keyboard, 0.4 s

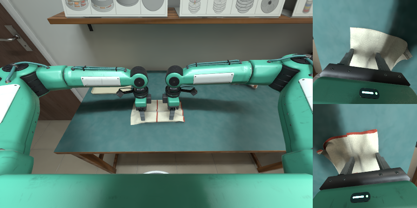R 75 480 342, 0 99 -14, 3 -14 -99, 67. L -69 482 339, 1 99 -15, -3 15 99, 69. Base. Head 0 50. Camera 1286, 0 77 64, 100 0 0

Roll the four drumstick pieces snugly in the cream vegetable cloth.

R> f4 s1 L> f4 s1
